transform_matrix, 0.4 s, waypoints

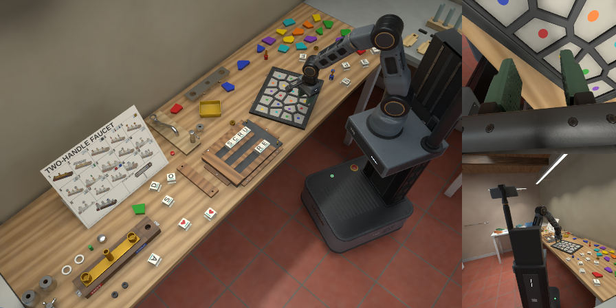R 314 -263 86, 1 0 -100, 20 -98 0, 45. Base. Camera 1080 772 1419, -20 -54 -82, -93 37 -1
matrix: 0.980 0.198 0.012 0.314 0.198 -0.980 0.003 -0.263 0.012 0.000 -1.000 0.086; gripper: 0.045
base: 0.000 0.000 0.000

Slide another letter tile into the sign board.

matrix: 0.996 0.085 0.005 0.177 0.085 -0.996 -0.007 -0.335 0.005 0.007 -1.000 0.086
